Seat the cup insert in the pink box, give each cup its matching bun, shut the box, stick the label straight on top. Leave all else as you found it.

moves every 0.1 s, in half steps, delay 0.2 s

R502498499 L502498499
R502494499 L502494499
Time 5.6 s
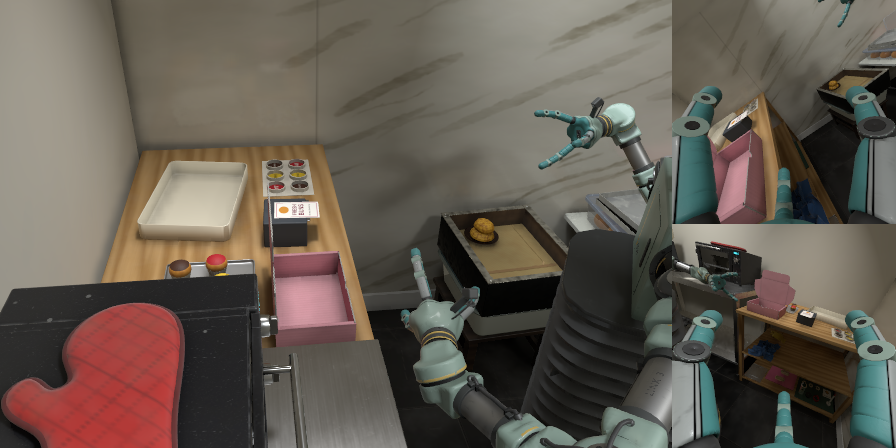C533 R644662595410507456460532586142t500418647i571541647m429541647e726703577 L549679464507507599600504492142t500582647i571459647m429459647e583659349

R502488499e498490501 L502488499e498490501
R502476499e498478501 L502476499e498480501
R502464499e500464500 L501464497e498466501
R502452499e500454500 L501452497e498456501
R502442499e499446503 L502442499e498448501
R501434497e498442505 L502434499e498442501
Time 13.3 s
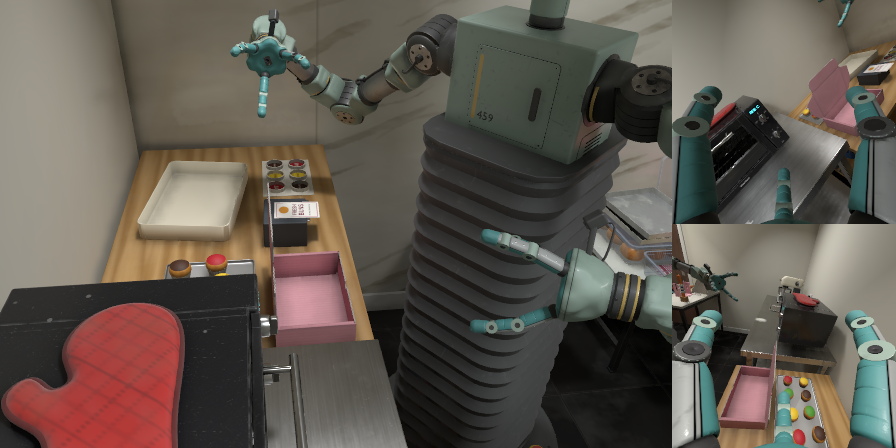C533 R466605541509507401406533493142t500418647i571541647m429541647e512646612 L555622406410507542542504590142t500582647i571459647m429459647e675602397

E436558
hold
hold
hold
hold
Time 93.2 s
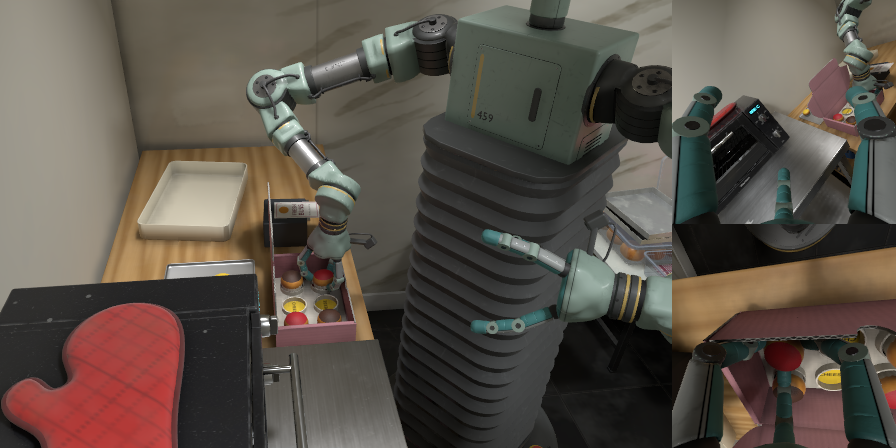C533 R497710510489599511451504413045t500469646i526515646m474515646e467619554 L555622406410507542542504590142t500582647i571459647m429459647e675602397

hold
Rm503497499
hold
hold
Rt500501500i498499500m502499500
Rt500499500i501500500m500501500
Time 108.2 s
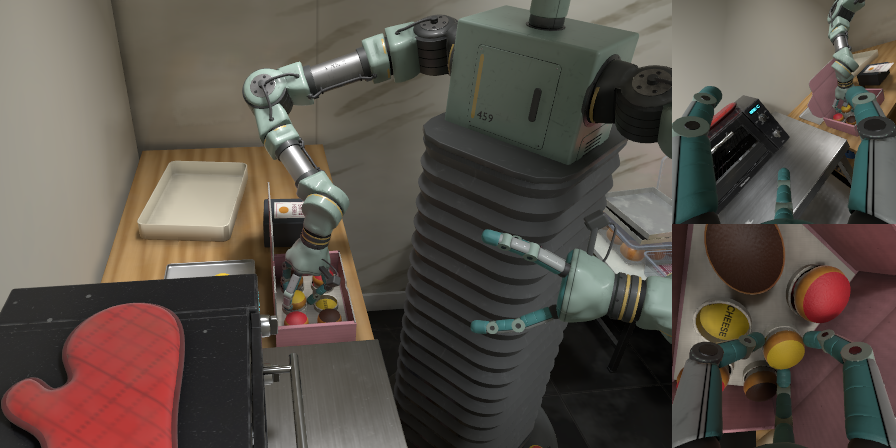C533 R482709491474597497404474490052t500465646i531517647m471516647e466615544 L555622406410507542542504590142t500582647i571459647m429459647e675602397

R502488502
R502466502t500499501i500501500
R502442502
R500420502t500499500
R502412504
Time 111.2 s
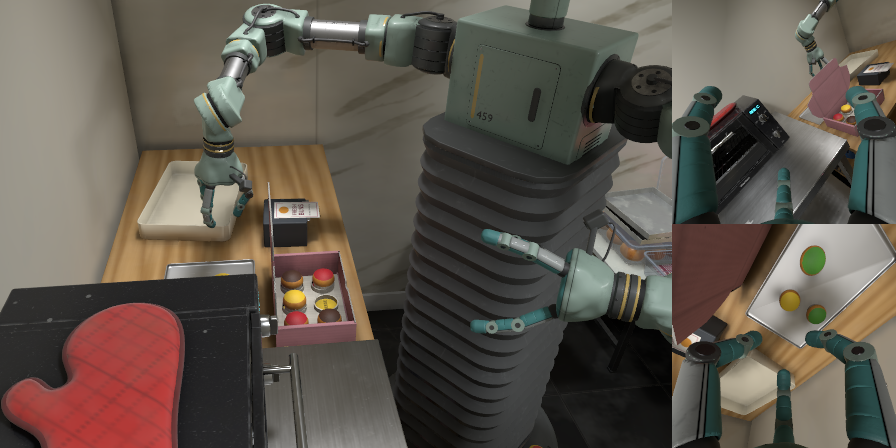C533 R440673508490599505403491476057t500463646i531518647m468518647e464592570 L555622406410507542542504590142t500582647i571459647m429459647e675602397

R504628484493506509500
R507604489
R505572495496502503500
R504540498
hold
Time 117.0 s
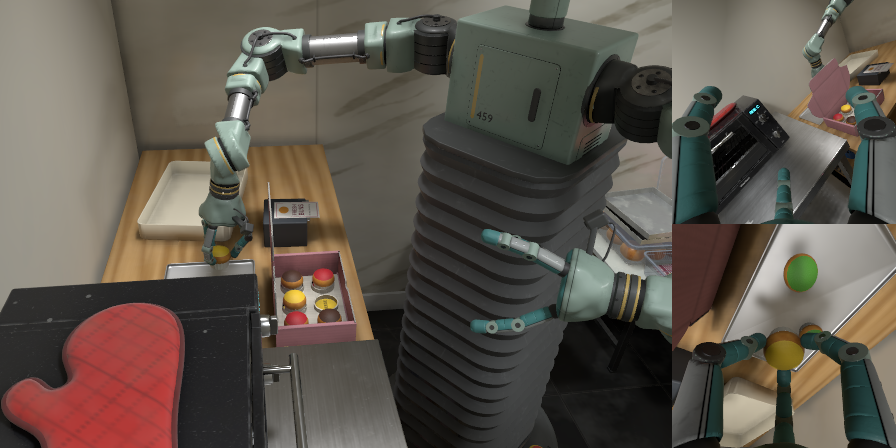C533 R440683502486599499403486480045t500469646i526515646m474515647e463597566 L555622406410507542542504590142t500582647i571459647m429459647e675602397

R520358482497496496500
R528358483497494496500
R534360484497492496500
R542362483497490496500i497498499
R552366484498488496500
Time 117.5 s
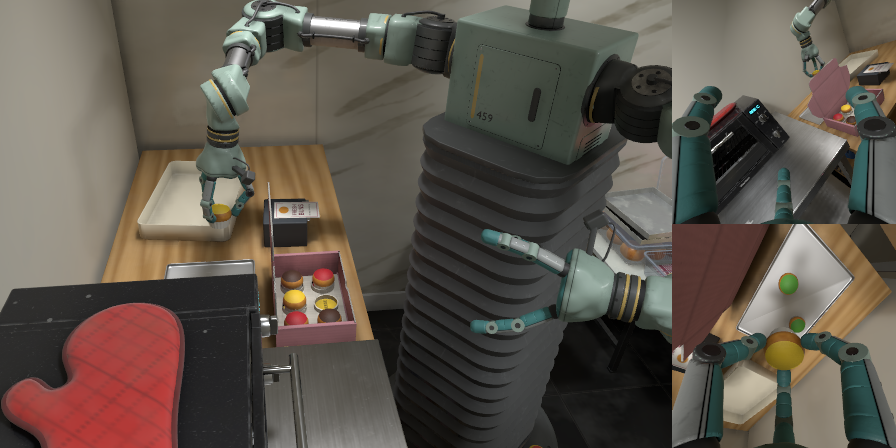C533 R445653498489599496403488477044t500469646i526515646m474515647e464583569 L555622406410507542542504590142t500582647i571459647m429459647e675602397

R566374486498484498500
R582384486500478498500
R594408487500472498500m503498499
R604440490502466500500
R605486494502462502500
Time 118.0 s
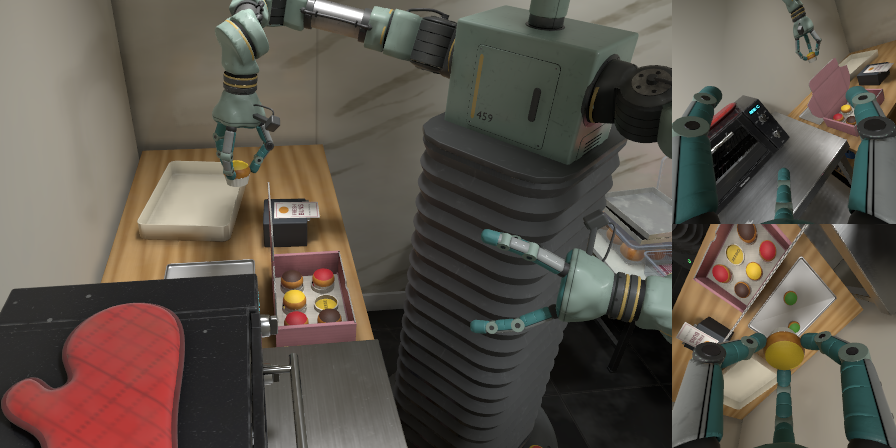C533 R459628494491599493407489465044t500469646i526515646m475515647e465570569 L555622406410507542542504590142t500582647i571459647m429459647e675602397

R605530496502458502500
R597568499502456502500
R585598500502454502500
R572616503502456504500
R564624504500458504500
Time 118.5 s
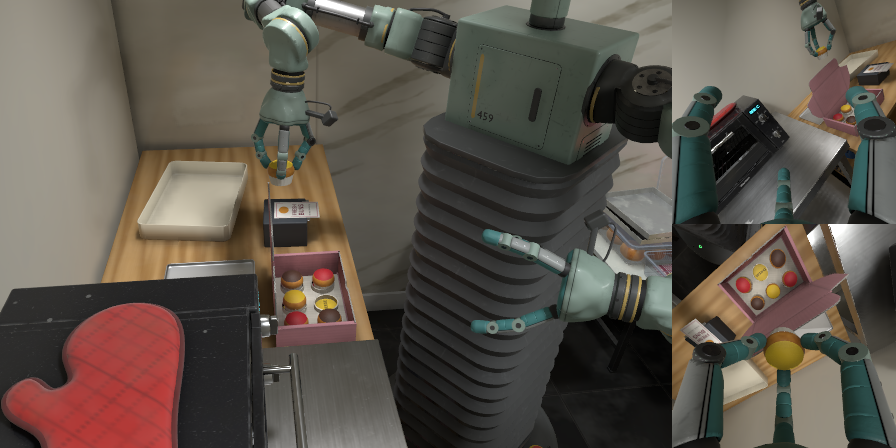C533 R479635493491599492421488439044t500469646i526515646m474514647e464572565 L555622406410507542542504590142t500582647i571459647m429459647e675602397

R558628505500460504500
R554630504500462504500
R550634506500464504500t500503499
R546634505500464504500
R542634505500464504500
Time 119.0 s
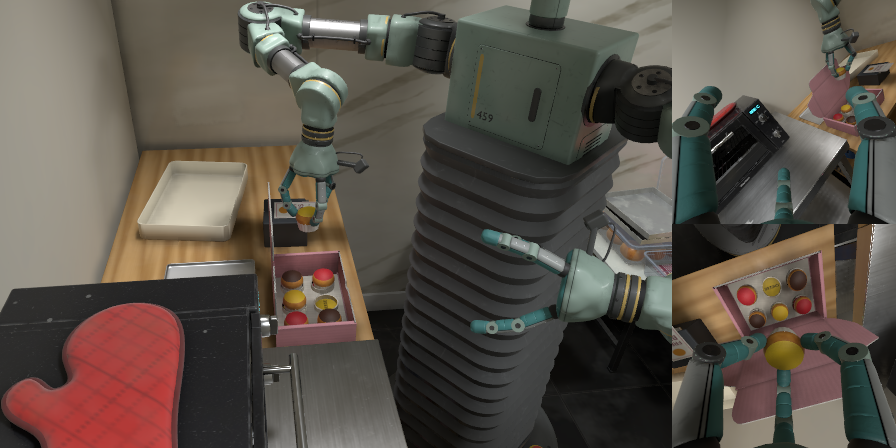C533 R491662493490599490442486419044t500469646i526515646m474514647e462589558 L555622406410507542542504590142t500582647i571459647m429459647e675602397

R537630506500464504500
R530614506500468502500m504499499
R522590505498472502500
R514558504498480502500
hold
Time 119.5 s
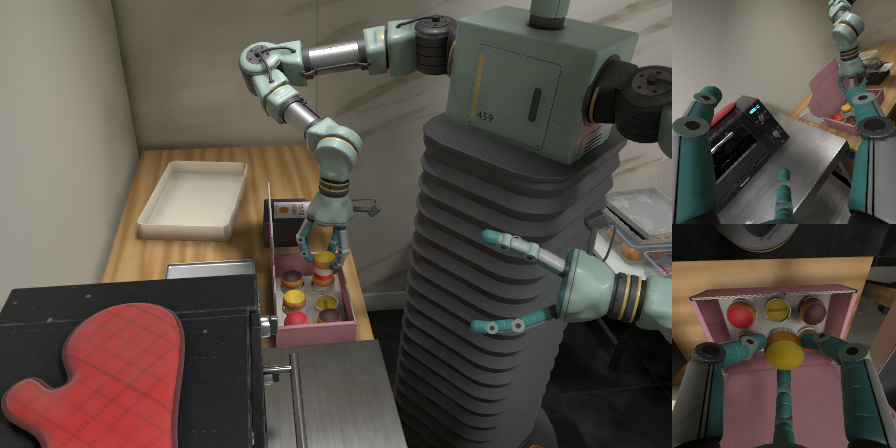C533 R498688493491599488464486408044t500469646i526515646m475515647e464608554 L555622406410507542542504590142t500582647i571459647m429459647e675602397

hold
hold
R500498502
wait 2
R500500502
R500516502
R500536502
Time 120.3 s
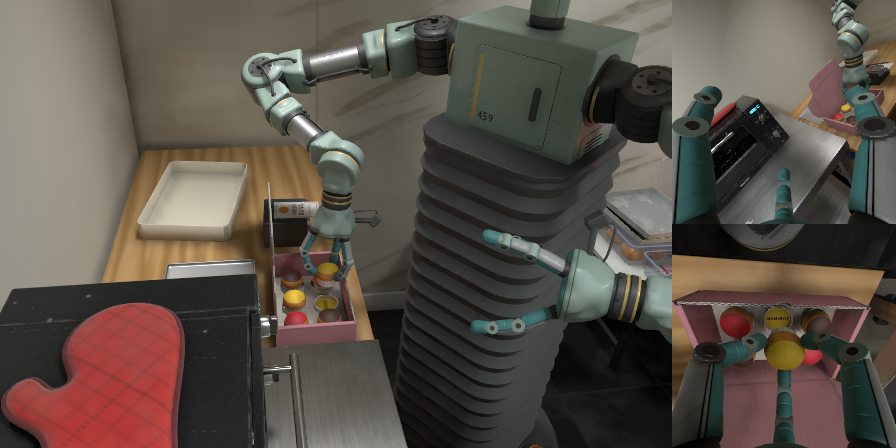C533 R499692493491599487468485406044t500470646i526515646m475515647e464611554 L555622406410507542542504590142t500582647i571459647m429459647e675602397

R500556504
R500564504
R500564504
R500556502
R500544502
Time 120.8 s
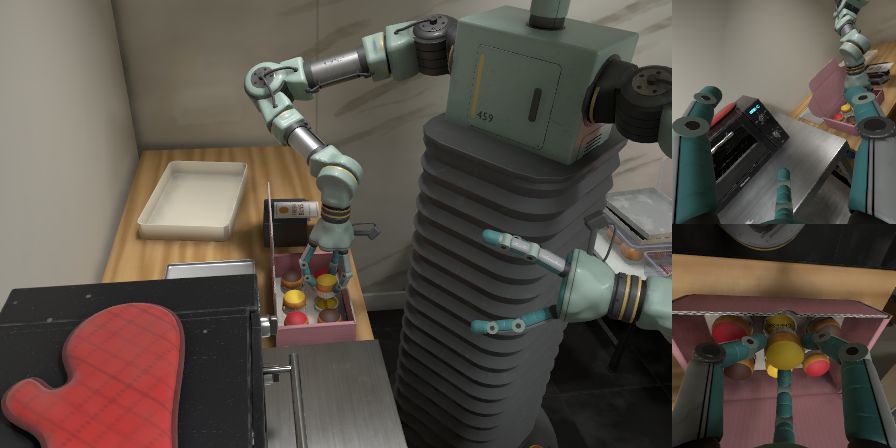C533 R499702493491599487468485406044t500470646i526515646m475515647e466617554 L555622406410507542542504590142t500582647i571459647m429459647e675602397

R502532502
R502520502
hold
hold
hold
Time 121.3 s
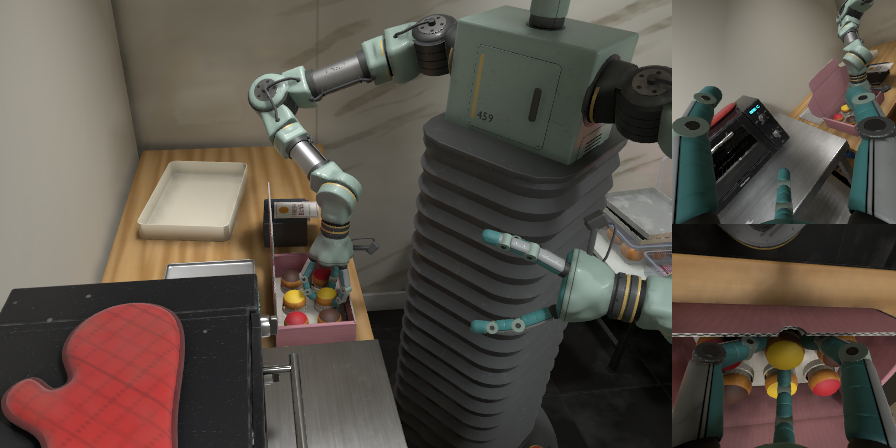C533 R499709493491599487468485406044t500470646i526515646m475515647e468622554 L555622406410507542542504590142t500582647i571459647m429459647e675602397

hold
Ri496499499m503497499
hold
hold
R500500502
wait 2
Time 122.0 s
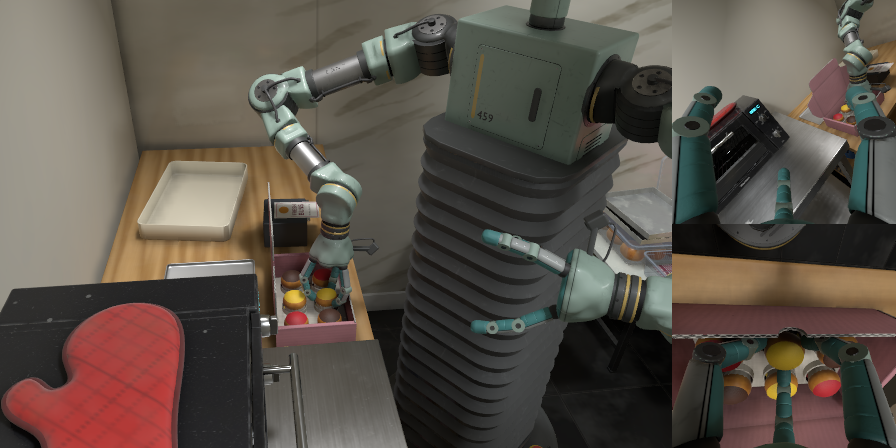C533 R499709493491599487468485406044t500470646i526515646m474515647e468622554 L555622406410507542542504590142t500582647i571459647m429459647e675602397

hold
hold
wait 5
Ri497497499m504499499
hold
Rt500501500i497498499m503499499 Lt500497500i497502500m503502500
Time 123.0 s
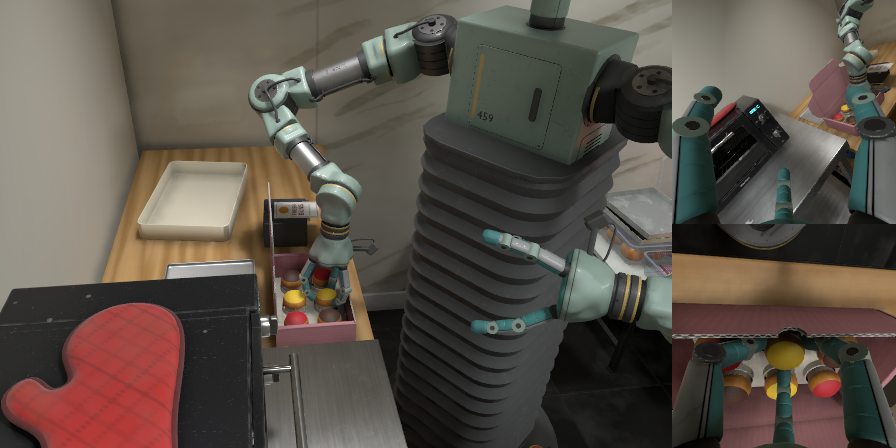C533 R499709493491599487468485406044t500470646i526515646m474515647e468622554 L555622406410507542542504590142t500582647i571459647m429459647e675602397

Ri499500500m501499500 Lt500488500i490506500m510506500
Rt500499500i500501500m499500500 Lt500488500i490506500m510506500
Rt500498500i501502500m498501500 Lt500490500i490505500m510505500
Rt500497500i502502500m497501500 Lt500493500i491505500m509505500
Lt500494500i490506500m510506500
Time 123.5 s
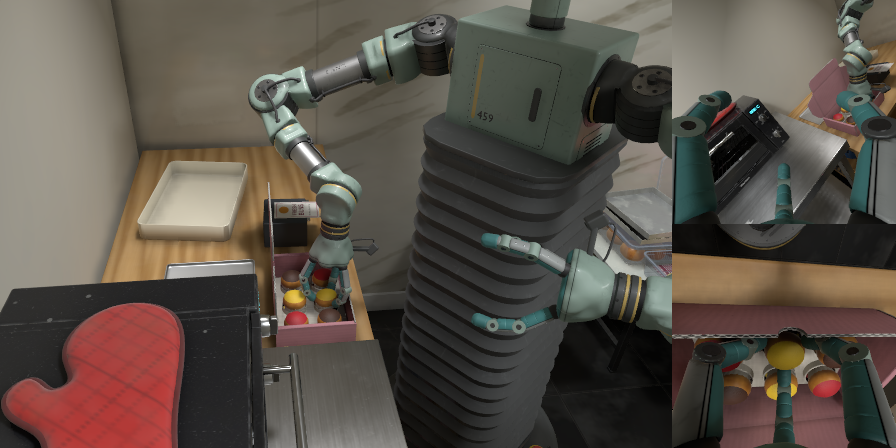C533 R499710493491599487468485406046t500469646i527516647m474516647e468622554 L555622406410507542542504590123t500570647i560465647m440465647e675602397

Rt500499500 Lt500495500i490506500m510506500
Ri501500500m498501500 Lt500494500i491506500m509506500
Rt500499501i501500500 Lt500493500i490506500m510506500
Lt500492500i490506500m510506500
Ri501500500 Lt500492500i490506500m510506500
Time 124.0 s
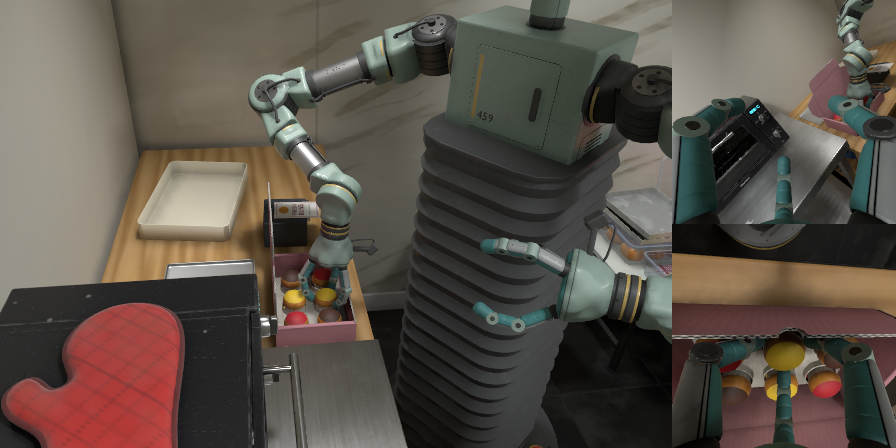C533 R499710493491599487468485406051t500467646i529517647m471517647e468622554 L555622406410507542542504590096t500560647i547473647m453473647e675602397

Lt500492500i490506500m510506500
Lt500492500i490506500m510506500
Lt500492500i495502500m505502500
Lt500489500i495502500m505502500
Lt500488500
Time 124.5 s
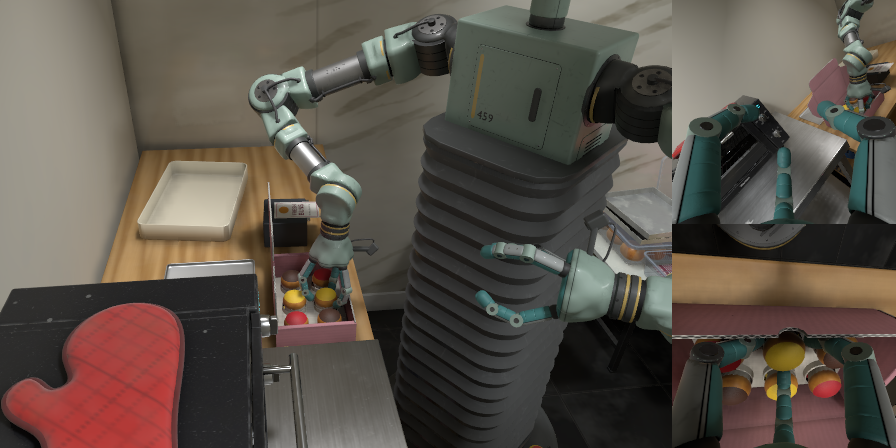C533 R499710493491599487468485406052t500466647i530517647m470517647e468622554 L555622406410507542542504590066t500548647i533481647m467481647e675602397

Lt500497500i494503499m506503499
Lt500488497i483510494m517510494
R502494502 Lt500497499i497502499m503502499
R502478504 Lt500497500i504498501m496498501
R502456504
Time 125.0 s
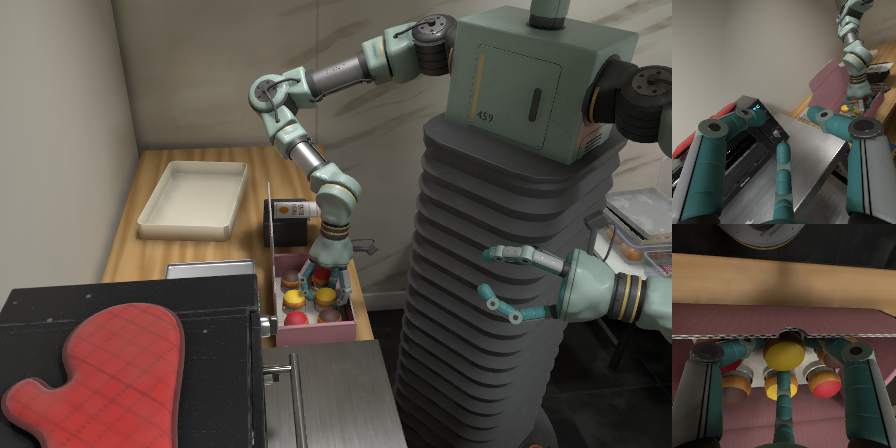C533 R499710493491599487468485406052t500466647i530517647m470517647e468622554 L555622406410507542542504590039t500534645i521487644m479487644e675602397

R500430502
R500416500
R501422494498496500500
R504440486496490500500e489460491
R506454470492478501500
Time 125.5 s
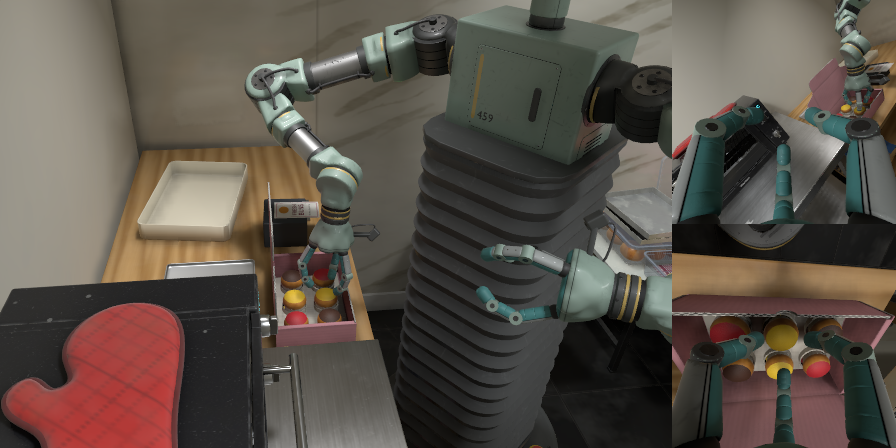C533 R499697493491599486469484406052t500466647i530517647m470517647e466615555 L555622406410507542542504590054t500535647i530483647m470483647e675602397

R507458455488468503500
R509458441485460504500
R510458435483456504500
R508456432483454504500
R508456432484452502500
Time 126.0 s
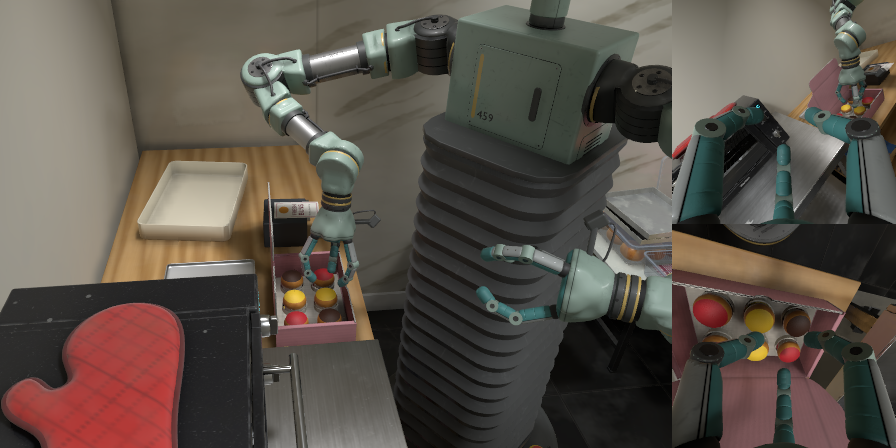C533 R500688483494597477490476403052t500466647i530517647m470517647e464610551 L555622406410507542542504590054t500535647i530482647m470482647e675602397

R508456430484452502500
R508456430482452502500
R508456430481452504500
R506454432483454504500
R508454430483452504500
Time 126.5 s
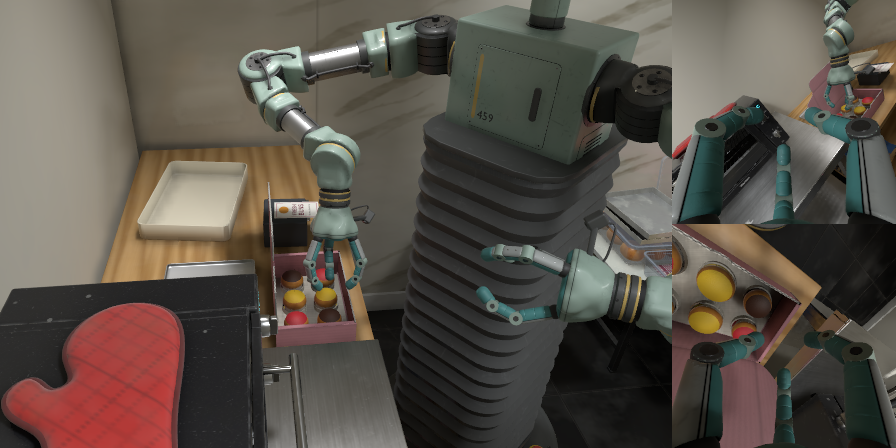C533 R502679468502593465523465409053t500466647i530517647m470517647e464606546 L555622406410507542542504590054t500535647i530482647m470482647e675602397

R506454430485452504500
R506454430485452504500
R506452430485452504500
R504450430485452504500
R504450432485452504500
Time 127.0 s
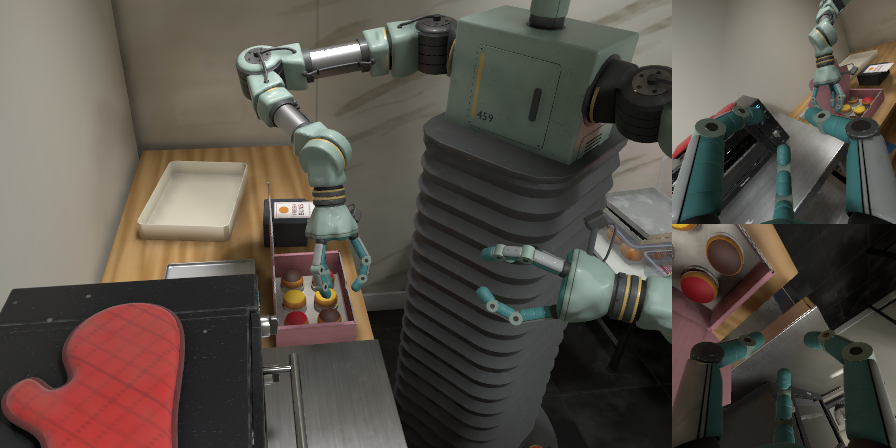C533 R503670453513590457553458427053t500466647i530517647m470517647e464601539 L555622406410507542542504590054t500535647i530482647m470482647e675602397

R496446435485454506500
R489440442483454508500
R469430456480458512500
R449420474478462516500
R429414491474464517500
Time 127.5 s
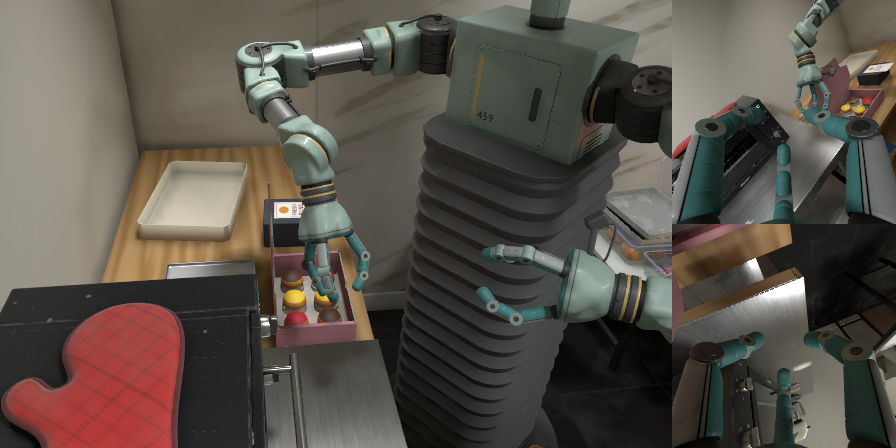C533 R502659439523586454575454453053t500466647i530517647m470517647e465597532 L555622406410507542542504590054t500535647i530482647m470482647e675602397

R417410504472466519500
R412410508468466516500
R414412508468464516500
R421420505470462515500
R429426502474462513500
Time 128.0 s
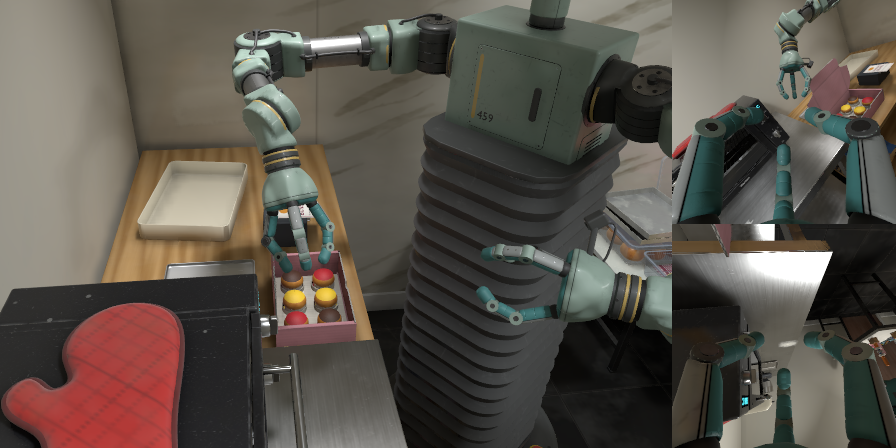C533 R486641438526578444589458483053t500466647i530517647m470517647e463594541 L555622406410507542542504590054t500535647i530482647m470482647e675602397

R446440500479466510500
R460454497485472506500
R480472500
R492486501496492502500
hold
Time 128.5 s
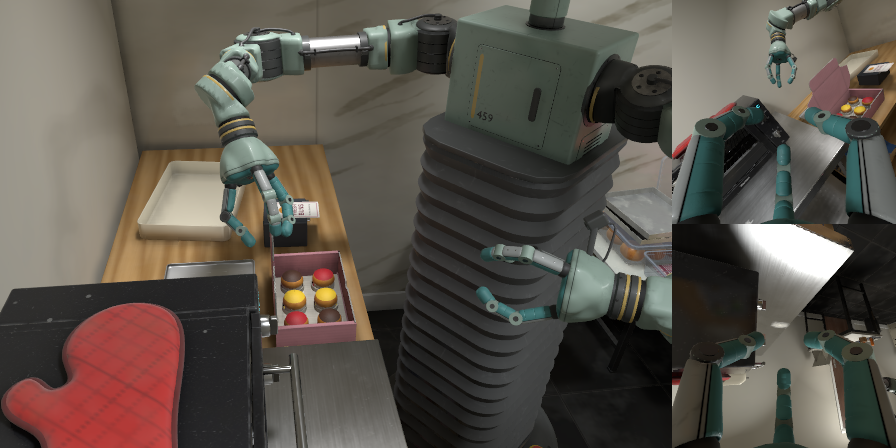C533 R475629437535572440592463509053t500466647i530517647m470517647e463594543 L555622406410507542542504590054t500535647i530482647m470482647e675602397

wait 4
L502496504
hold
hold
L502496504
hold
R500496502
hold
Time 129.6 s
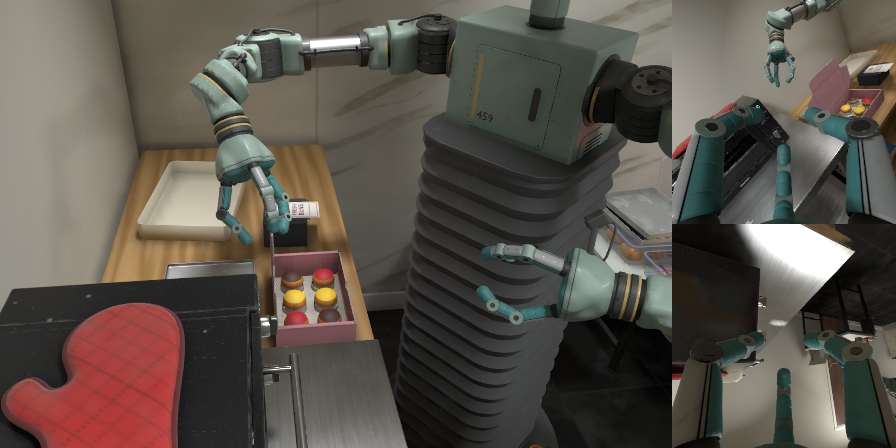C533 R475629437535572440592463510053t500466647i530517647m470517647e463594543 L555622406410507542542504590054t500535647i530482647m470482647e676601398

hold
L498498502498500500500
L494504499492498503500
L484514496481494504500
L475526491471490507500
L463536486459486509500
L456544481448482510500
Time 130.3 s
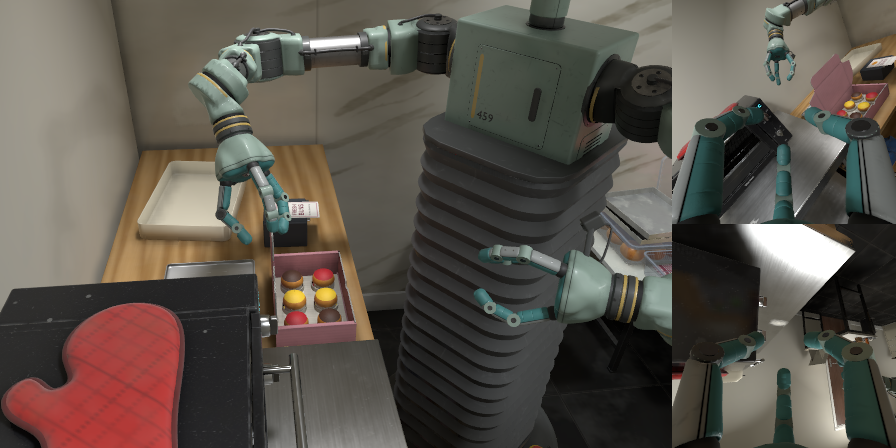C533 R475629437535572440592463510053t500466647i530517647m470517647e463594542 L553624405408509539540512591054t500535647i530482647m470482647e674603397

L449552476437480509500e463532488
L445560473429478508500e459534487
L443564471419478506500e453536486
L445568469413476502500
L449570470408476497500
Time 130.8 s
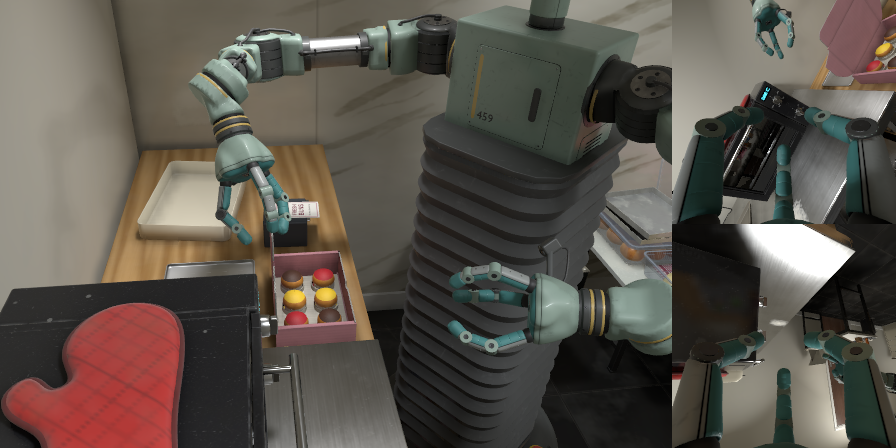C533 R474629437535572440592463510053t500466647i530517647m470517647e463594542 L542636399403516521526554580054t500535647i530482647m470482647e667609395

L453570470404478493500e448550496
L459566471405480489500e448550498
L465564474405480485500e449554502
L473558477410482481500e451548502
L480552480414484478500e453546504
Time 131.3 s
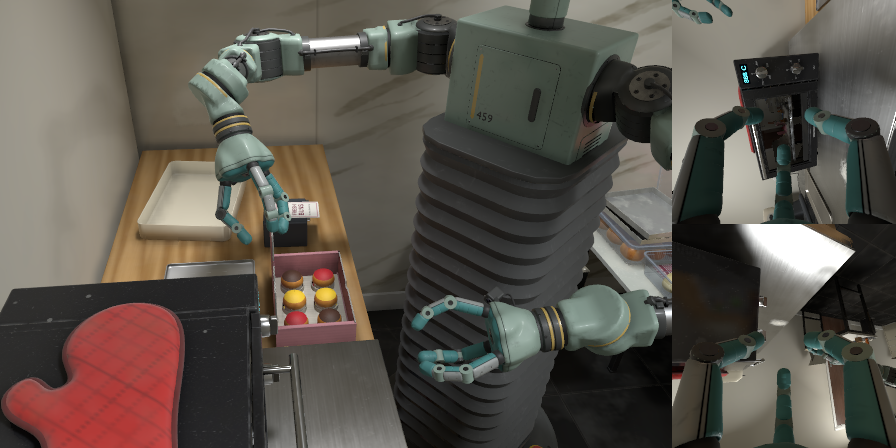C533 R474629437535572440592463510053t500466647i530517647m470517647e463594542 L532651391403524492520592532054t500535647i530482647m470482647e658619394

L486544484422486475500e457540505
L491538489432488476500e461538507
L493528491442490477500e465534508
L497522494452492480500e471528507
L498516496464494484500e477522505
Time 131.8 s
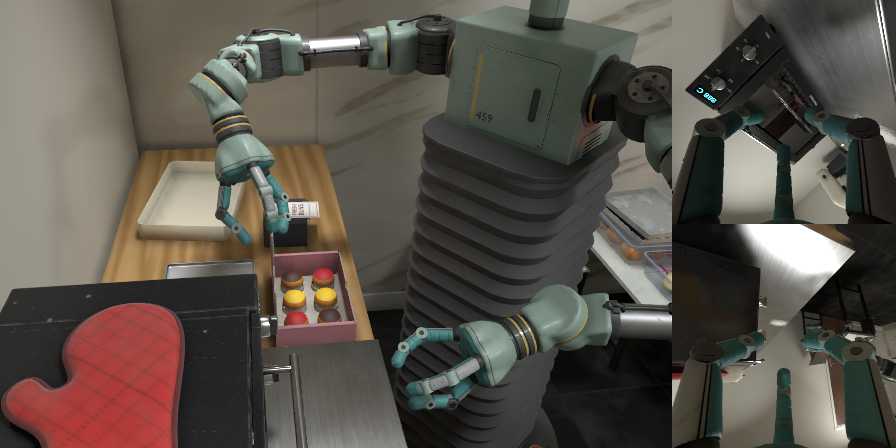C533 R474629437535572440592463510053t500466647i530517647m470517647e463594542 L529660387410528468535592483054t500535647i530482647m470482647e650628396

L500510498477496489500
L502504500489496495500
hold
hold
hold
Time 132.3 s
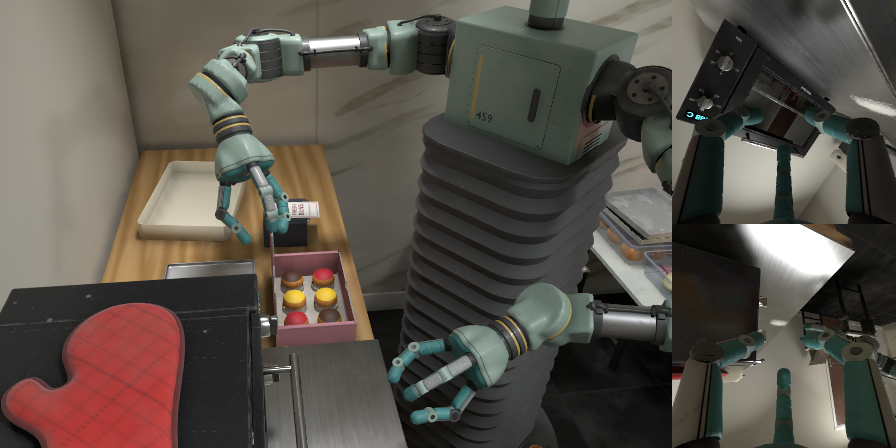C533 R474629437535572440592463510053t500466647i530517647m470517647e463594542 L529663386413529460543585469054t500535647i530482647m470482647e648631397

hold
B499502495
B497505484
B494509470
R506496503 B491514458
B489518447
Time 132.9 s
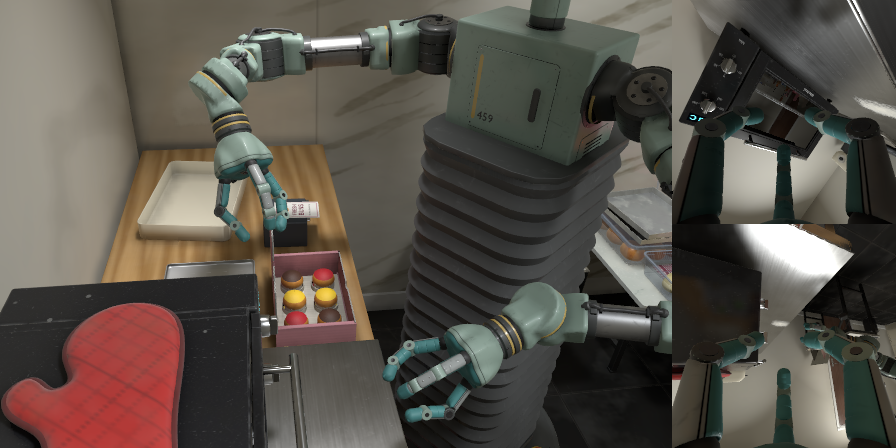C533 R472629442533572439593463506053t500466647i530517647m470517647e466594548 L525663388412529464542585467054t500535647i530482647m470482647e644631394

B488521437
B487523429
B486525424
B485525422
B485525422
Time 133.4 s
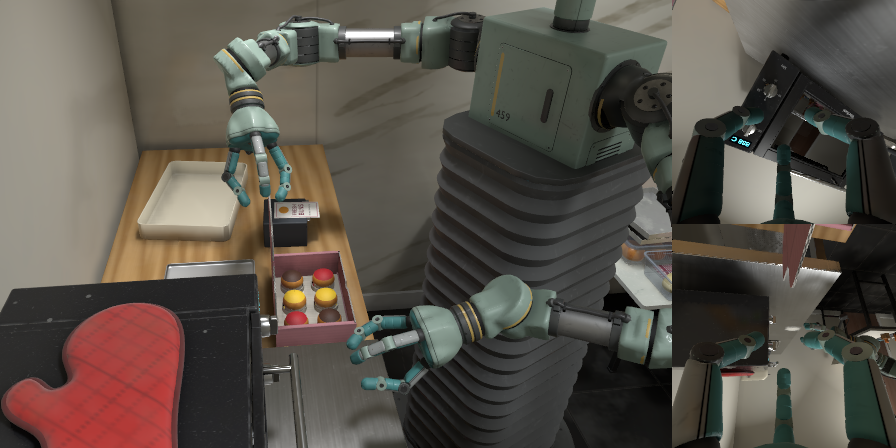C533 R470629470517572432592463484053t500466647i530517647m470517647e488594574 L509663405405529485533585459054t500535647i530482647m470482647e626631383

B486525424
B487524429
B488521436
B489517446
B492514456
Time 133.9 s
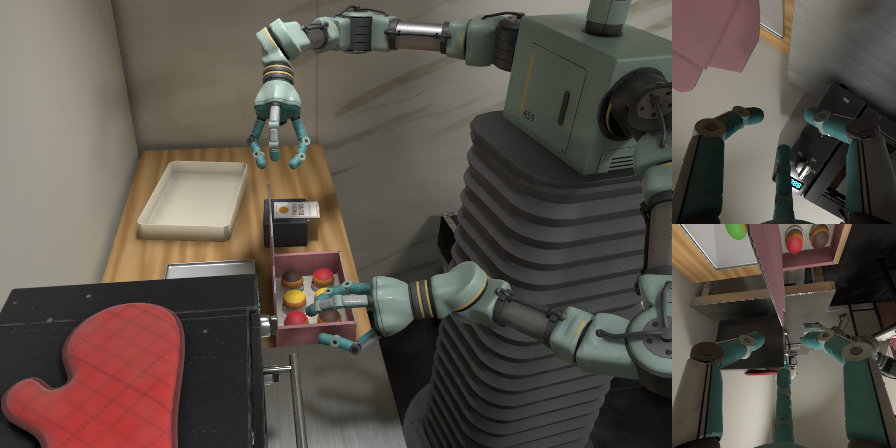C533 R475629501499572430584463461053t500466647i530517647m470517647e519594597 L495663429405529510521585452054t500535647i530482647m470482647e602631377

B494510469
B497506482
hold
hold
hold
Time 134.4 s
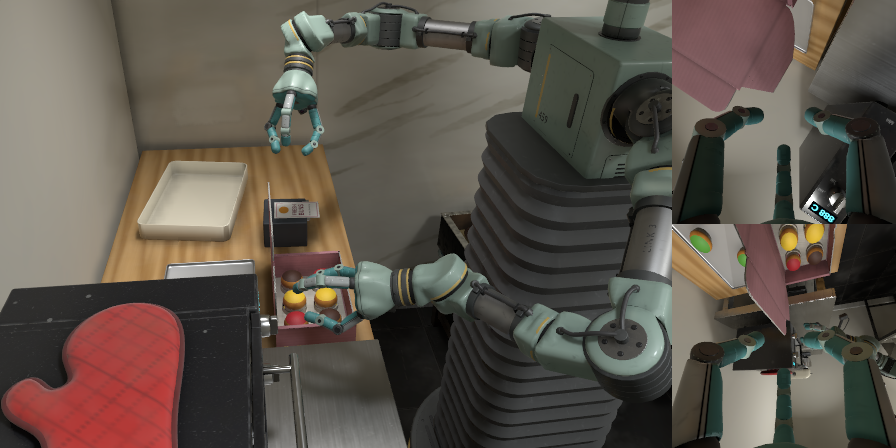C533 R479629512492572431580463452053t500466647i530517647m470517647e532594603 L491663438406529520516585450054t500535647i530482647m470482647e592631376

hold
hold
hold
hold
hold
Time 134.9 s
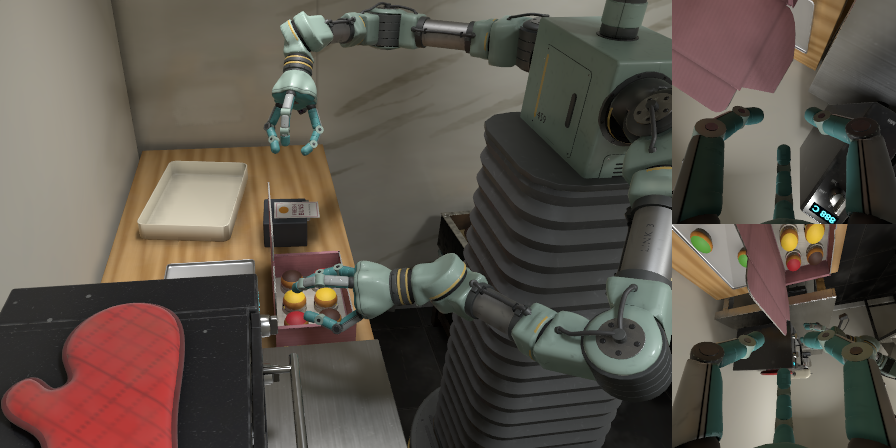C533 R479629512492572431580463453053t500466647i530517647m470517647e532594603 L491663438406529520516585450054t500535647i530482647m470482647e593631376

hold
hold
hold
R493512500t500499500 L500490528500496500500
R480530498 L498482557499490498500
R463554496498500501500 L496472597500482496500
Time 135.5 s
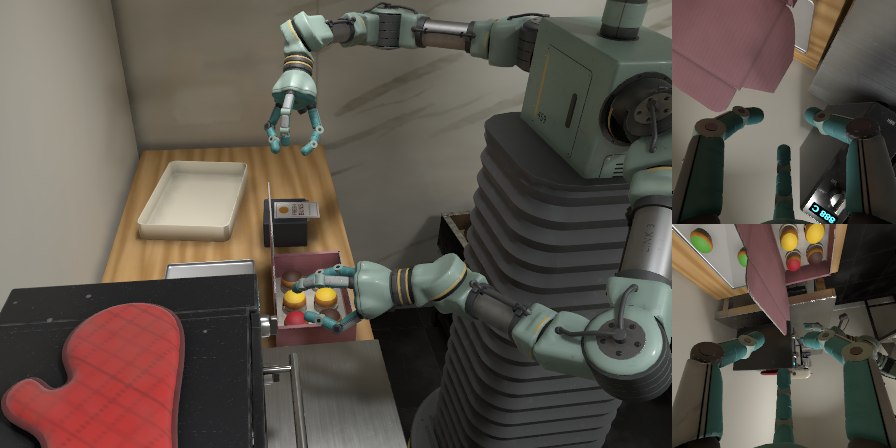C533 R478629512492572431580463453053t500466647i530517647m470517647e532594603 L491663439406529519516585450054t500535647i530482647m470482647e592631376

R451568496497500502500 L495466619499474491500e410562601
R447576496498500501500 L495460635501470486500e397570634
R450572497503500501500 L493454636503468482500e393566659
R459558496 L486446624506470474500e396548667
R470542496 L478442605510474466500e404524662
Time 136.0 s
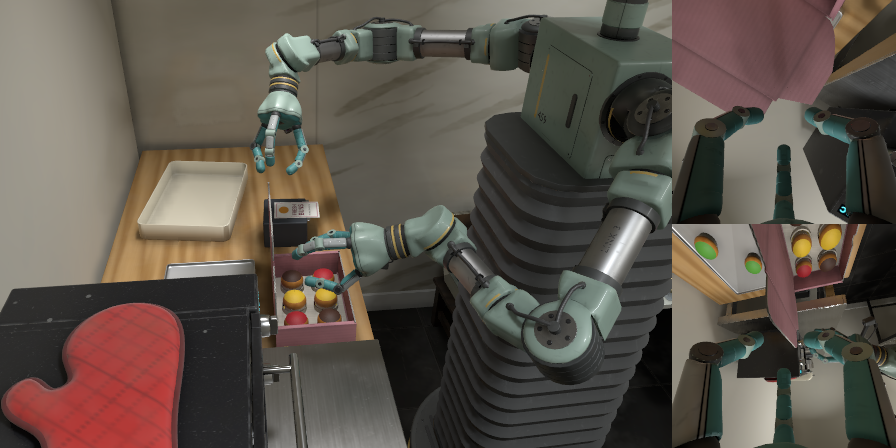C533 R468643511492571430580463453053t500465647i530517647m470517647e529603596 L489657462407536504530584455054t500535647i530482647m470482647e575643397

R485524497 L470442575516482460500e416494630
L465448551520492458500
L464458526525498460500
L464464509528504461500
L466474497532506463500
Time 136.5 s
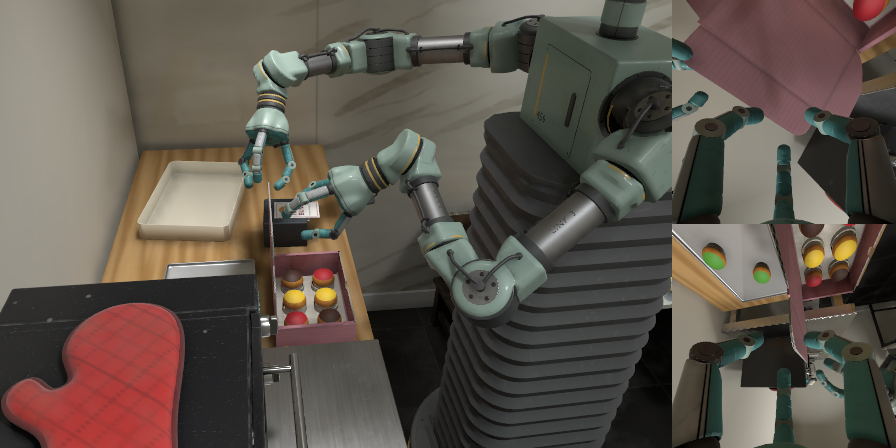C533 R464649511492572431580463453053t500465647i530517647m470517647e528605591 L483647478419559499556576469054t500535647i530482647m470482647e559644422

L468480489533508465500
L471488482537510467500
L475492477538510469500
L478500474538512469500
L478502471537510472500
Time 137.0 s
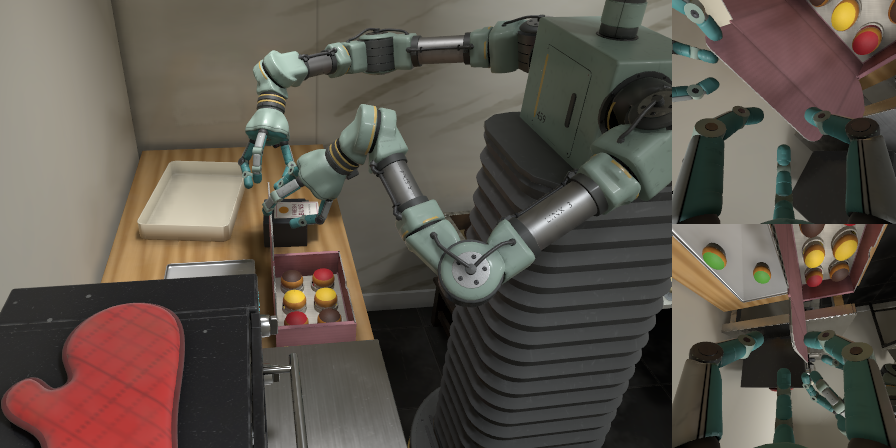C533 R464649511492572431580463453053t500465647i530517647m470517647e528605591 L476644476437575519573566482054t500535647i530482647m470482647e554635420

L480508470539510471500
L483510471540508472500
L483510471540508472500
L486510471540506472500
L487510473537504472500
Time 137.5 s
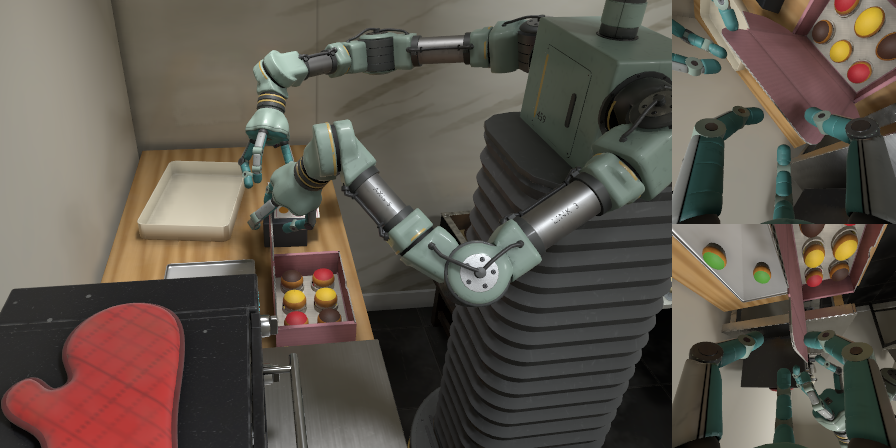C533 R464649511492572431580463453053t500465647i530517647m470517647e528605591 L472647472456578545585552493054t500535647i530482647m470482647e554632416

L491510477534502471500
L494506485527502475500
L498502492520502479500
hold
hold
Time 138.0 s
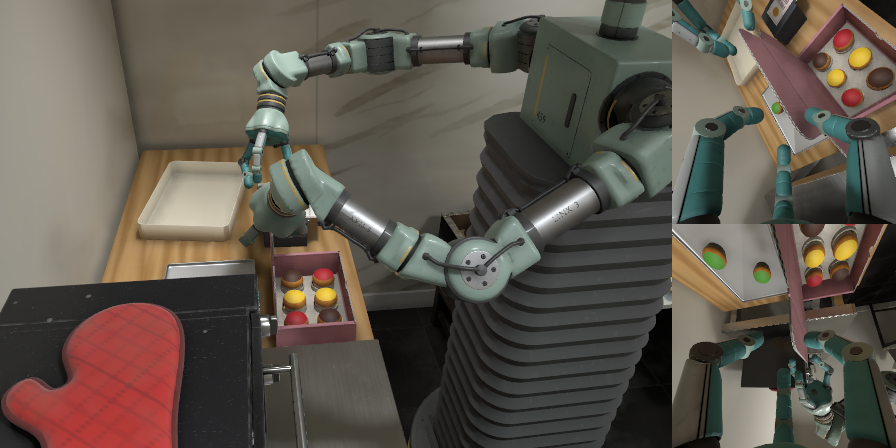C533 R464649510492572431580463453053t500465647i530517647m470517647e528605591 L470649468472573563594535501054t500535647i530482647m470482647e552629416

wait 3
L503498498
R503496498 L505498497
R505496497 L504498495
hold
hold
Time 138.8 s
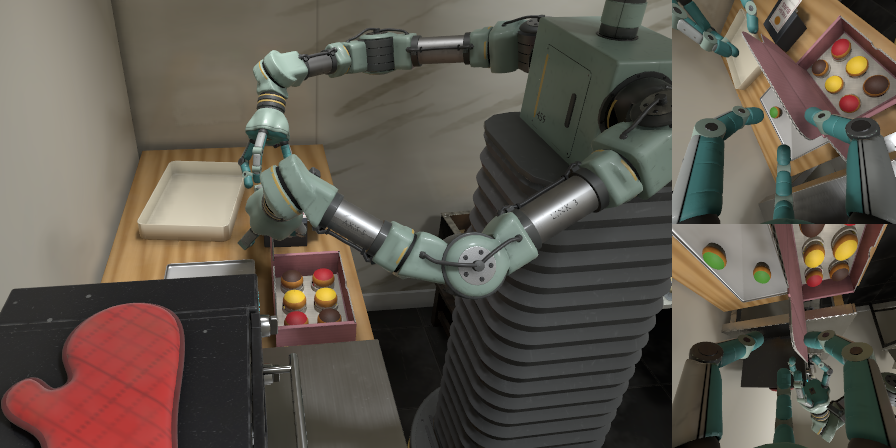C533 R464649510492572431580463453053t500465647i530517647m470517647e528605591 L470649468474572564594533501054t500535647i530482647m470482647e551629416

R503496498
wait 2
R503518489 L503518510
R506540478499500498500 L500540521502500499500
R507562468 L500560532
R508564465500498500500 L497562534
